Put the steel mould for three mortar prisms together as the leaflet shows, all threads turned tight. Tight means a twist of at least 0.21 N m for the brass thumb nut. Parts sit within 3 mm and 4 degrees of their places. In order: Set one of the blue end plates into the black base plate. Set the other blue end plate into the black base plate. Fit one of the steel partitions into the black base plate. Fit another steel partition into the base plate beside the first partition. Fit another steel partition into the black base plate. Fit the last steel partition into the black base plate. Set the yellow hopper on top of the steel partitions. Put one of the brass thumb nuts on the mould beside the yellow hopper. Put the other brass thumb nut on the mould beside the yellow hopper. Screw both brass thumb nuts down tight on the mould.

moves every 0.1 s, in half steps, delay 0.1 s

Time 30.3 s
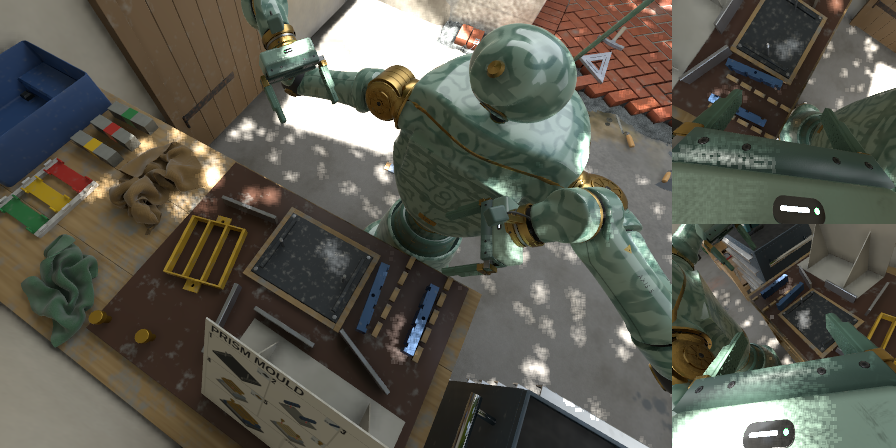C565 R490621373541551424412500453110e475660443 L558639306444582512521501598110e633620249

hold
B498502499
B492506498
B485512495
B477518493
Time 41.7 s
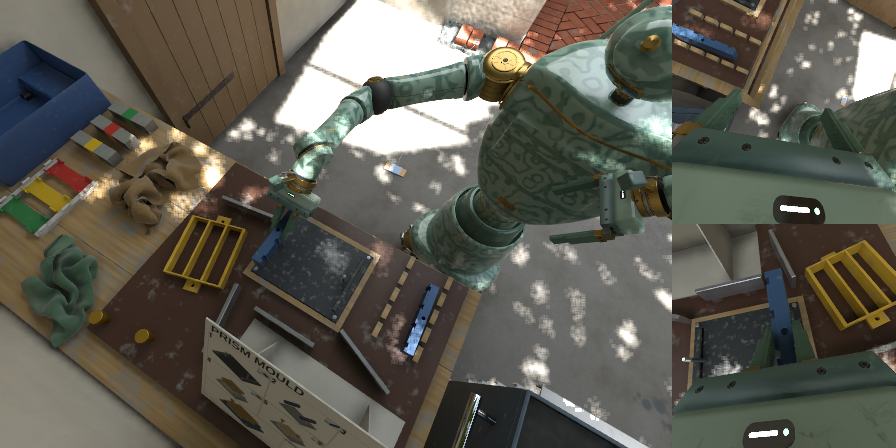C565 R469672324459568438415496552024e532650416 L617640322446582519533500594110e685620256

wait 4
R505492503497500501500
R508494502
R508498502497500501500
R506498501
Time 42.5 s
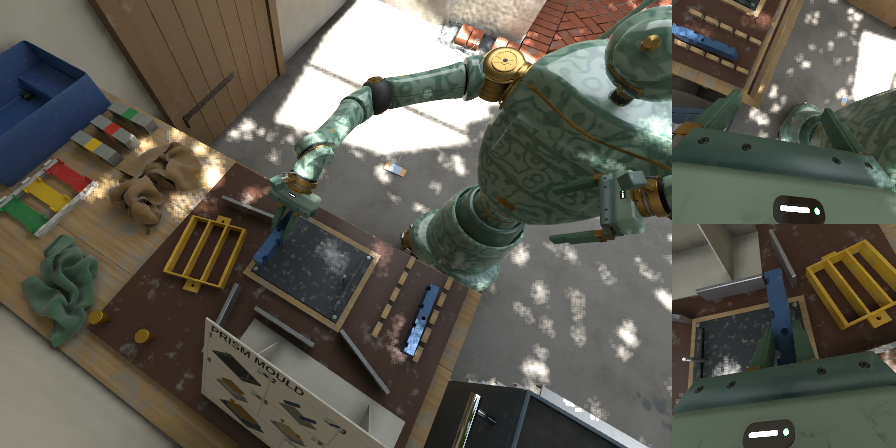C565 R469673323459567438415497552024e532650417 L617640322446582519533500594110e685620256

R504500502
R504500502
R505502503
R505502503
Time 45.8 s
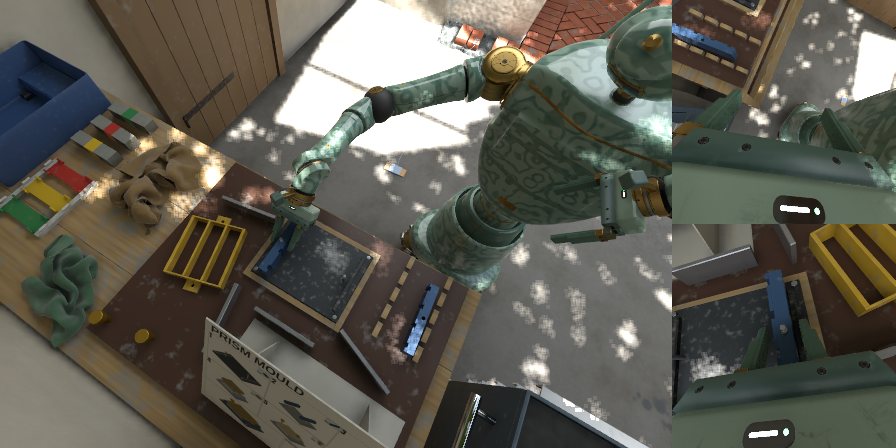C565 R469689323464570438414501551042e533656415 L617640323446582519533501594110e685620256

R510486511
R514470522
R520452533
R536446523
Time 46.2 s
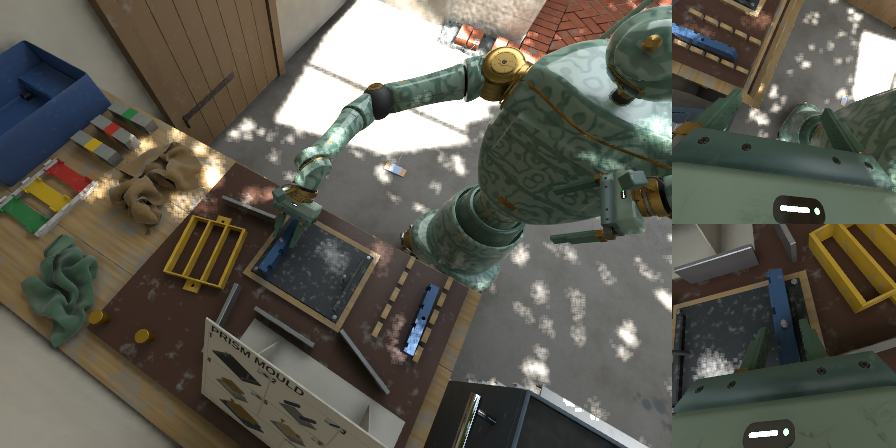C565 R471686326464570438414501552042e533655419 L617640322446582519533500594110e685620256

R555452495503500499500
R574470468504498497500
R585486456504498497500
R590496454504498497500
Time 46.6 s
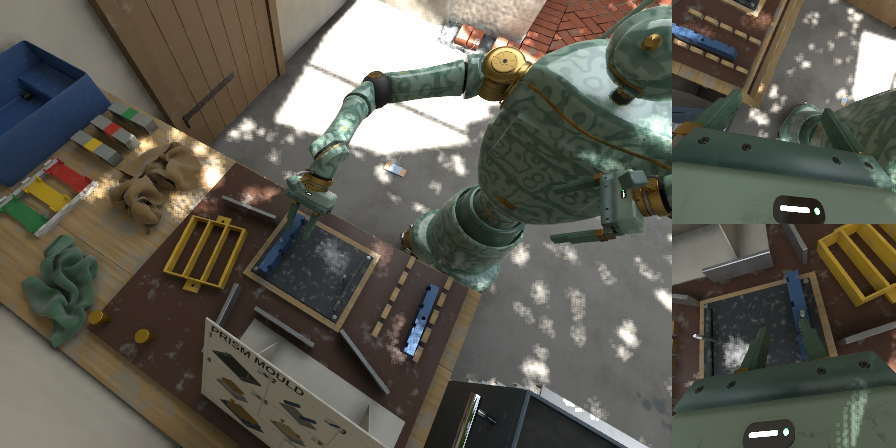C565 R482677326464571439414501551042e532652424 L617640323446582519533500594110e685620256

R592500455504498497500
R592502455504498497500
R592504455504498497500
R592504455504498497500
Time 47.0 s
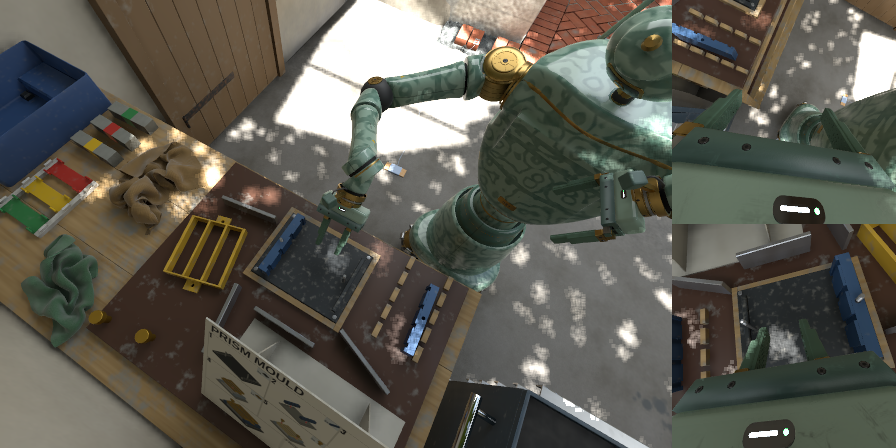C565 R501677316466573441414501551042e532652418 L617640323446582519533500594110e685620256

R590502454
R590502454503498499500
R591502456504498497500e506488445
R591502456504498497500e505468443
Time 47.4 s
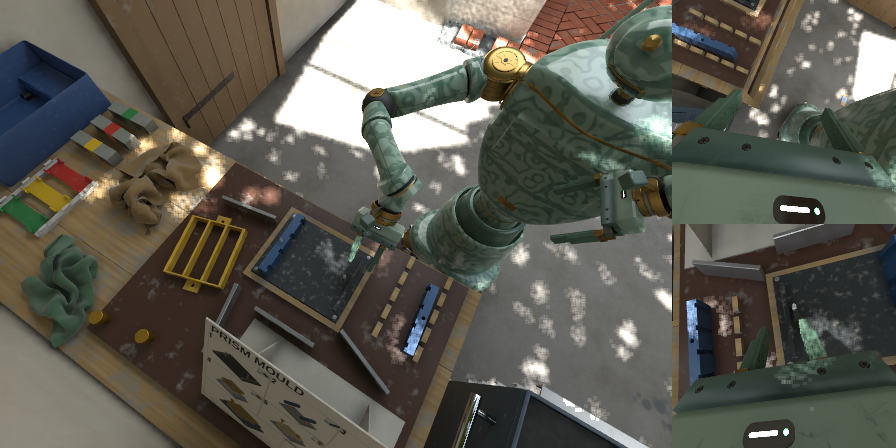C565 R521678305467574442413501550042e533653408 L617640323446582519533500594110e685620256

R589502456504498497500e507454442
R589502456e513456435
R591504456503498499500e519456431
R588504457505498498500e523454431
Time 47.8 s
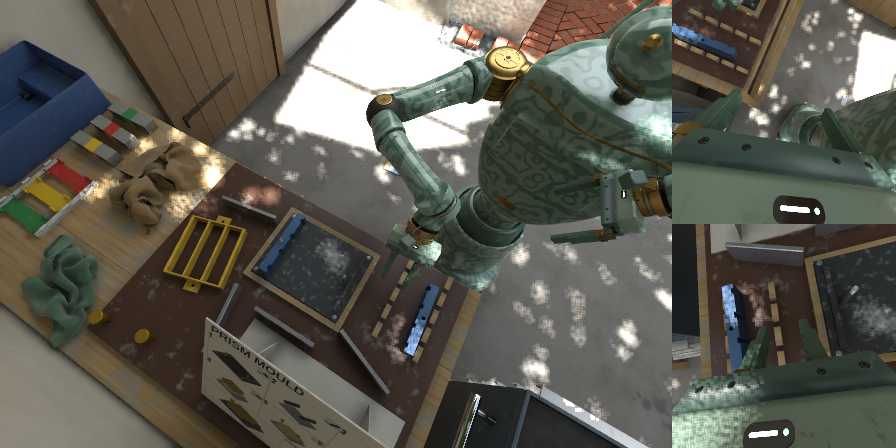C565 R541678295469576443413501549042e535645395 L617640323446582519533501594110e685620256

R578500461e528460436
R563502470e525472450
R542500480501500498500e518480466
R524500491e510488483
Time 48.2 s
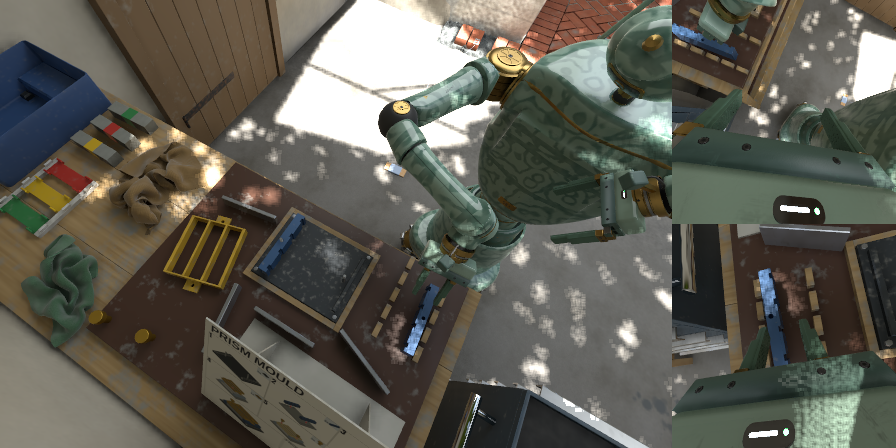C565 R558679287469578445413500549042e541636381 L617640322446582519533501594110e685620256

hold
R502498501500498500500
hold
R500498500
